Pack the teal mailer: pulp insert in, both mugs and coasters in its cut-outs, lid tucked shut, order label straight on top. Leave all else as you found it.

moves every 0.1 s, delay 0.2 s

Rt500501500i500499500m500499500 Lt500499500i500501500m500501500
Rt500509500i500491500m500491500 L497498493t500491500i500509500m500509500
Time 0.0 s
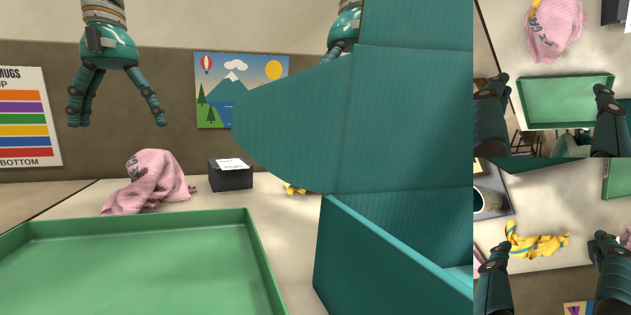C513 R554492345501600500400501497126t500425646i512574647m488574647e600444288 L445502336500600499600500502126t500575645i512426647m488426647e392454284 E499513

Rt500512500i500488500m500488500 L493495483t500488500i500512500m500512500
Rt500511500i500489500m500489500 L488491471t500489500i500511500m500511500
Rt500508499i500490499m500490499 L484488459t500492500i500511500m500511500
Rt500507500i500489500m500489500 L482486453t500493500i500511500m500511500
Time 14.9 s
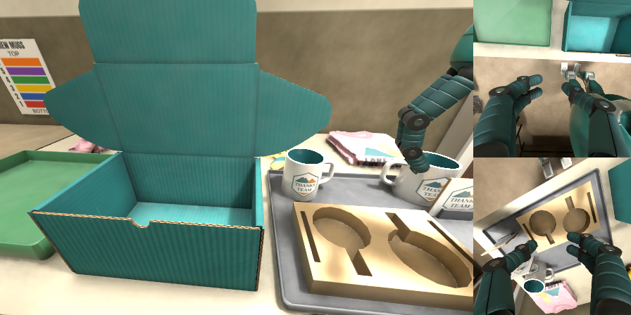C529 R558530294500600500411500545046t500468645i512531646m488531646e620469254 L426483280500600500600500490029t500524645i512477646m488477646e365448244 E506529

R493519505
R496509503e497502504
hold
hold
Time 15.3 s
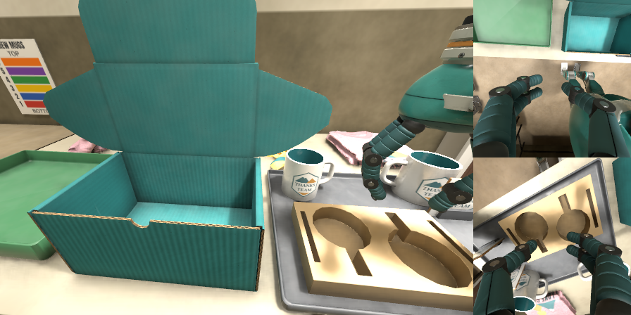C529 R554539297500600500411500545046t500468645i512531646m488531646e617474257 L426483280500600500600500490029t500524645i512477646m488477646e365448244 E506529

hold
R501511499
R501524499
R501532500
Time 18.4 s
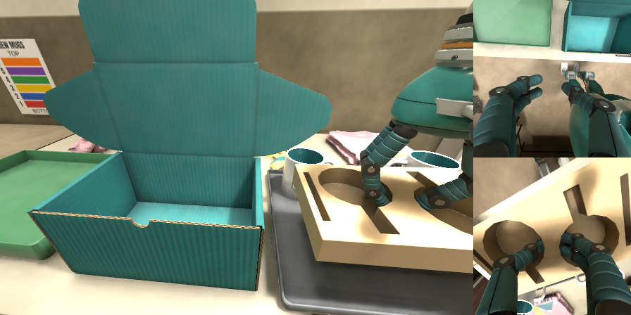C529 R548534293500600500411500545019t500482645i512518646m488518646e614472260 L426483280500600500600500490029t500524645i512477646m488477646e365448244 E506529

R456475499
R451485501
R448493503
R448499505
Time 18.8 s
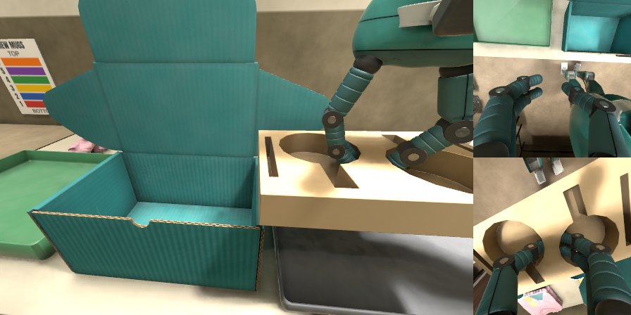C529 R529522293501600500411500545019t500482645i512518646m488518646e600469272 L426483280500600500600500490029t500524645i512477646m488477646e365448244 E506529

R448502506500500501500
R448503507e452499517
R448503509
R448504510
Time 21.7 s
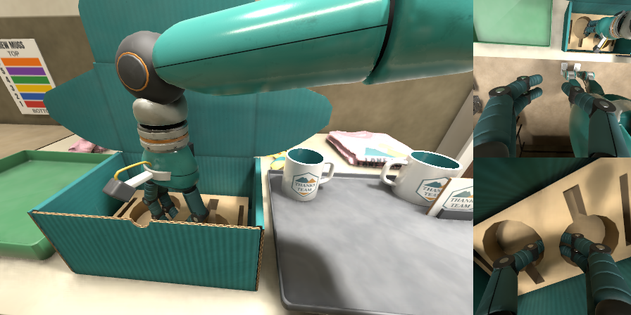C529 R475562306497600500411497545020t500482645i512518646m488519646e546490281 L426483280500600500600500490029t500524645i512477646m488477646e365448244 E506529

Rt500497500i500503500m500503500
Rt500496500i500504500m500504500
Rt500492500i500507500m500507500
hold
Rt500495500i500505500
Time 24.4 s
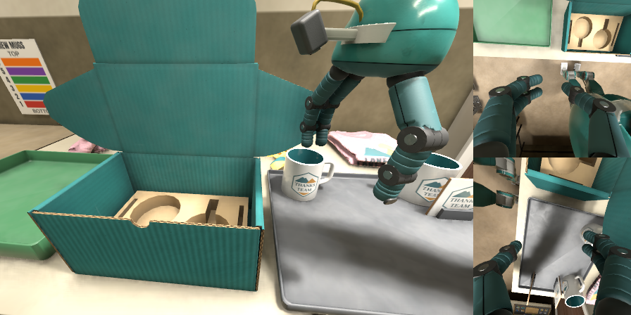C529 R537526298499600501488498599097t500442645i512556647m488556647e606471268 L426483280500600500600500490029t500524645i512477646m488477646e365448244 E506529

R548510519499525500500
R547511524499524500500
R545511527500523499500
R544509528500523499500e507498492
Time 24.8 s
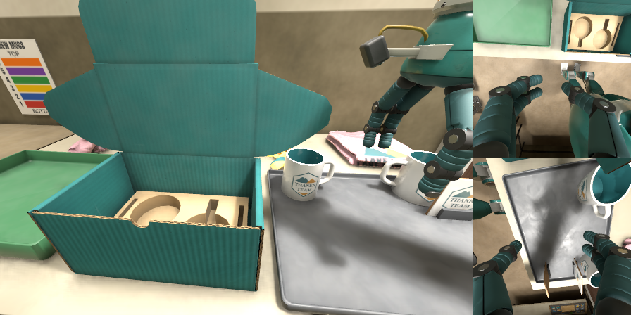C529 R558530306499600500526500597097t500442645i512556647m488557647e616471258 L426483280500600500600500490029t500524645i512477646m488477646e365448244 E506529

R544508529500522500500
R544506529500520500500
R544506528500518500500
R543505529500517500500
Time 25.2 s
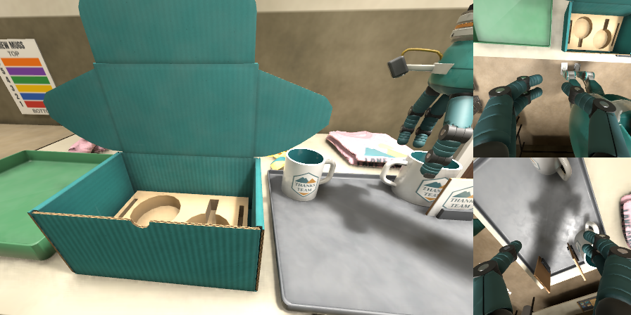C529 R578533318499600500556501583097t500442645i512556647m488557647e618471255 L426483280500600500600500490029t500524645i512477646m488477646e365448244 E506529

R541505527500514499500
R537505523500510499500
R528504517
R517503511501501500500
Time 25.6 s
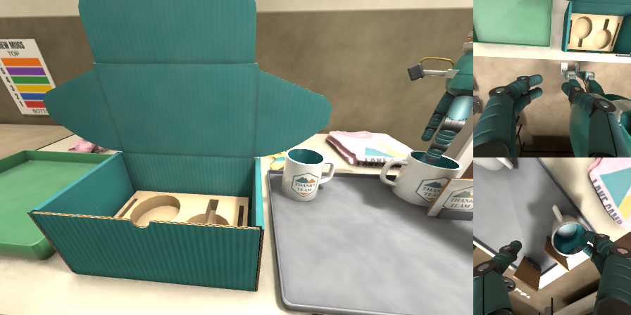C529 R596536329500600499573501569097t500442645i512556647m488557647e616473258 L426483280500600500600500490029t500524645i512477646m488477646e365448244 E506529

R508501505
R503500501
hold
hold
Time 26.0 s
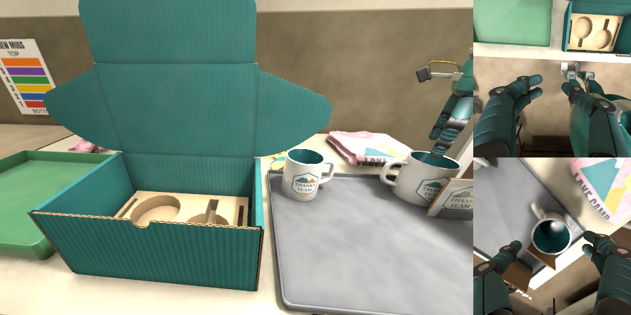C529 R601536332499600500573501568097t500442645i512556647m488557647e615473259 L426483280500600500600500490029t500524645i512477646m488477646e365448244 E506529

R500509499500501499500
R501517497500502499500
R501521497
R501521499t500507500i500496500m500496500
R500519500t500515500i500489500m500488500
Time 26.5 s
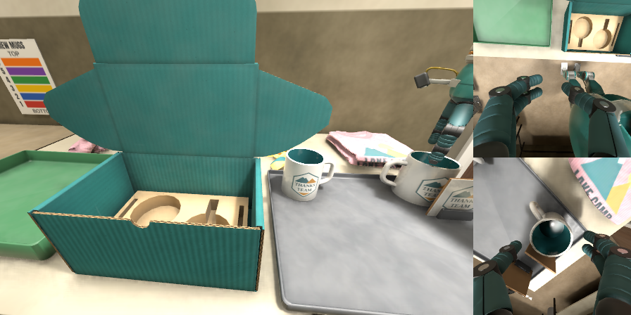C529 R601541331500600500574500567097t500442645i512556647m488557647e615476258 L426483280500600500600500490029t500524645i512477646m488477646e365448244 E506529

R499516500t500513500i500488500m500488500e498504501
R500509501i500488500m500488500
Rt500491500i500488500m500488500
Rt500496500i500497500m500497500
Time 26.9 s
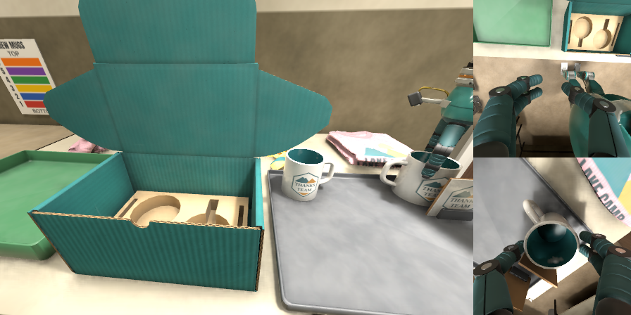C529 R601549331500600500574500567075t500454646i512547647m488546647e614478259 L426483280500600500600500490029t500524645i512477646m488477646e365448244 E506529

Rt500511500i500492500m500492500
R499500499t500525498i500485498m500485498
Rt500527497i500481497m500481497
Rt500528495i500475495m500475495
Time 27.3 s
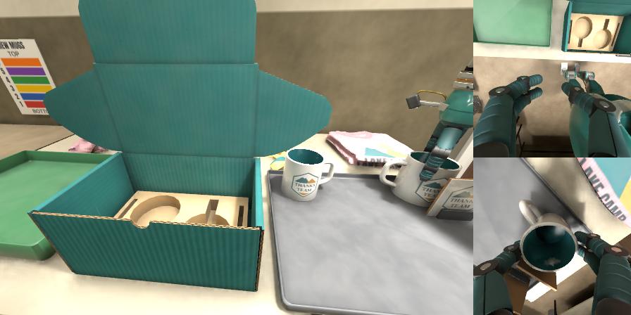C529 R601549331500600500574500567073t500451646i512542647m488541647e614479259 L426483280500600500600500490029t500524645i512477646m488477646e365448244 E506529

Rt500529495i500474495m500475495
hold
Ri500475496
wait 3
R500488501
R498475501500498500500
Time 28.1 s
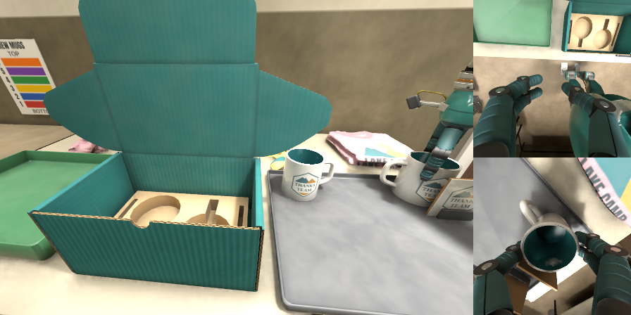C529 R601549331500600500574500567071t500452646i512541647m488540646e614479259 L426483280500600500600500490029t500524645i512477646m488477646e365448244 E506529

R493461502500493500500
R486453502500488500500
R476453497500484500500
R468458489500481500500
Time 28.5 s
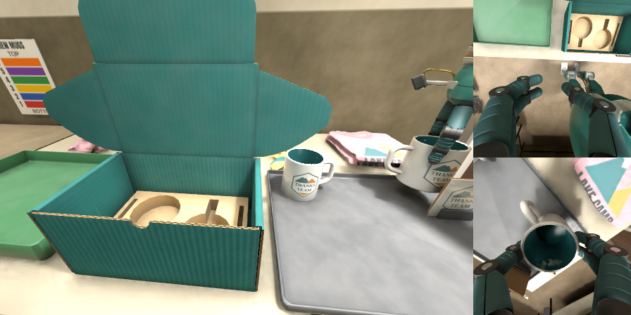C529 R598534332500600500567500574071t500452646i512541647m488540646e615472259 L426483280500600500600500490029t500524645i512477646m488477646e365448244 E506529

R461467482500478500500
R457474477500477500500e501486499
R455481474499476500500e500489500
R454483473499474500500e498492503
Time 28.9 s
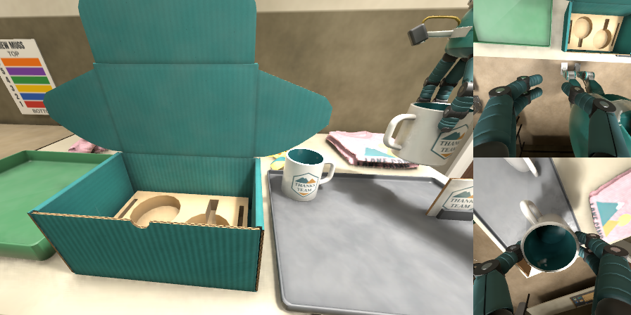C529 R582519325501600501541499591071t500452646i512541647m488540646e615466259 L426483280500600500600500490029t500524645i512477646m488477646e365448244 E506529

R452486472499473500500e495495506
R453487472500473500500e492496508
R452487473500473500500e488496511
R452487475499473500500e483496515
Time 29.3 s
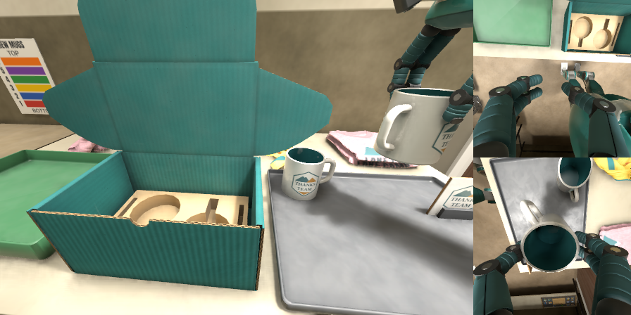C529 R561512313501600501501499600071t500452646i512541647m488540646e613462261 L426483280500600500600500490029t500524645i512477646m488477646e365448244 E506529

R451489478499473500500e478497518
R449489481499473501500e473497521
R448492484499474500500e468498523
R446494488500475500500e462498525
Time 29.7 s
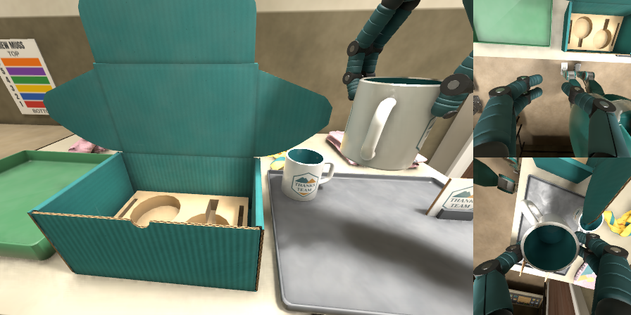C529 R539508304501600500461500592071t500452646i512541647m488540646e604461269 L426483280500600500600500490029t500524645i512477646m488477646e365448244 E506529

R445496494500477500500e458499523
R445499498500478501500e454500522
R445501503500480501500e452500518
R446505506500482500500e450502515
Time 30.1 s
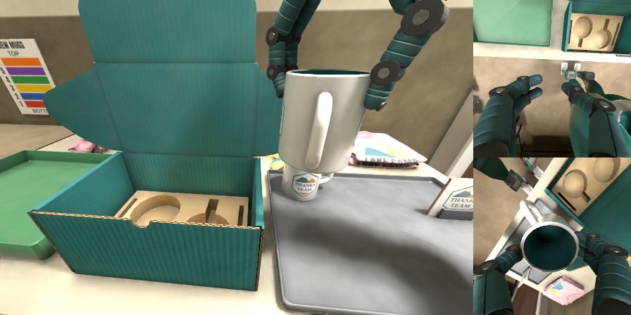C529 R515506300501600500431500572071t500452646i512541647m488540646e585461279 L426483280500600500600500490029t500524645i512477646m488477646e365448244 E506529

R446505509500486500500e448501511
R446508511500491501500e447502508
R446508512e447501504
R447509513e445501500
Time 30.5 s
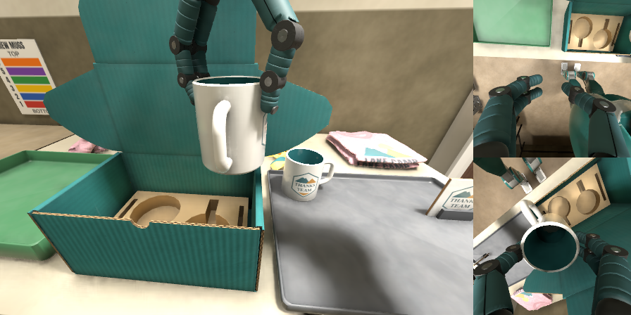C529 R492510304501600500417501555071t500452646i512541647m488540646e562462284 L426483280500600500600500490029t500524645i512477646m488477646e365448244 E506529

R449509512e446501496
R454508512e449500493
R465505509e460500492
R477502506e473499494
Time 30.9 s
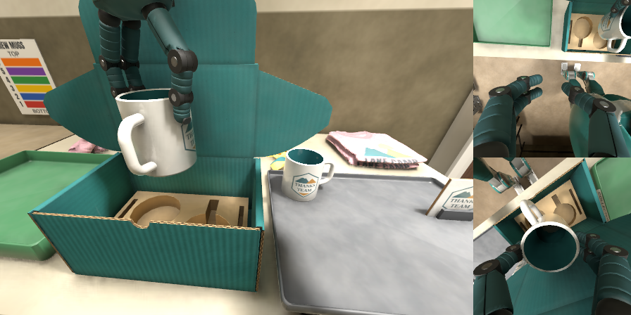C529 R470514309501600500416501555071t500452646i512541647m488540646e539462283 L426483280500600500600500490029t500524645i512477646m488477646e365448244 E506529

R489500503
R498500501500500500500
hold
hold
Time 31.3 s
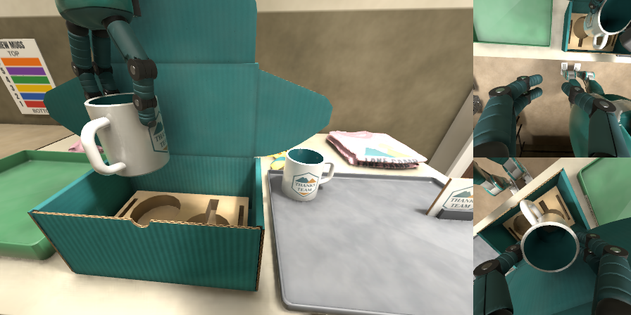C529 R463515311501600500416500555071t500452646i512541647m488540646e531462281 L426483280500600500600500490029t500524645i512477646m488477646e365448244 E506529

R499511503500500501500
R499524506499500501500
R500533504499500501500
R500535502
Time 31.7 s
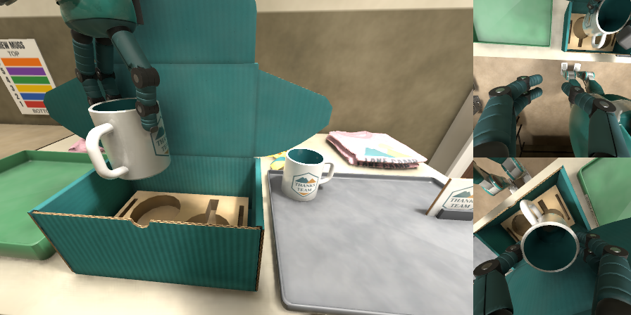C529 R463520312500600500416500555071t500452646i512541647m488540646e531465281 L426483280500600500600500490029t500524645i512477646m488477646e365448244 E506529

R500536500
R500534500
R500527500
R500519500
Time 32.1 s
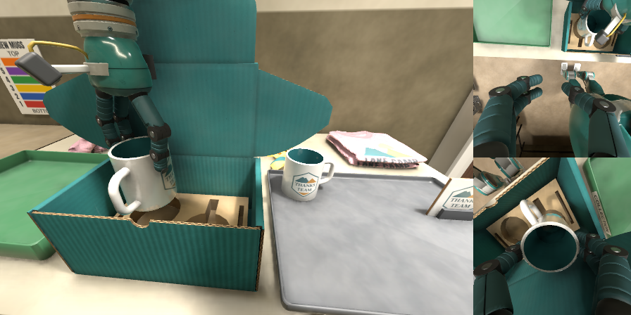C529 R463536313499600499416500555071t500452646i512541647m488540646e531475280 L426483280500600500600500490029t500524645i512477646m488477646e365448244 E506529

R500516500
R499516500e497505498
R500515500
R502518502t500522498i500481497m500482498
